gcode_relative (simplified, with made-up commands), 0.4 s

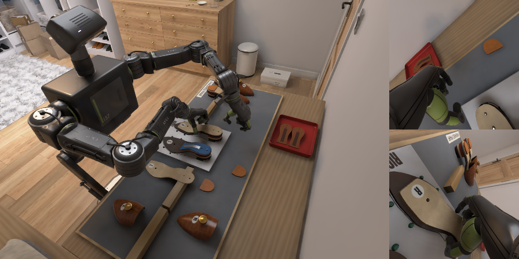R 401 201 51, 46 -1 -89, 1 100 -1, 39, tips 14 11 112, 15 85 118, 7 45 63, -10 43 56, -22 42 51. L 543 234 91, -24 1 -97, -97 1 24, 27, tips 16 -18 106, 16 -76 108, 6 -44 74, -9 -40 66, -22 -39 59. Base. Camera 757 -474 775, -37 62 -69, 88 47 -5

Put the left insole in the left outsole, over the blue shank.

T1 G91 G1 X-0.8 Y-0.1 Z14.4 A0.0 B0.0 C0.0 S37.9
T1 M100 (thumb) 0.7 -0.2 1.5
T1 M100 (index) -0.1 -3.6 -3.0
T1 M100 (middle) 0.0 -1.3 6.9
T1 M100 (ring) 0.1 -2.2 6.3
T1 M100 (little) 0.6 -2.0 4.7
T2 G91 G1 X-0.4 Y-0.3 Z0.3 A0.0 B0.0 C0.0 S26.4
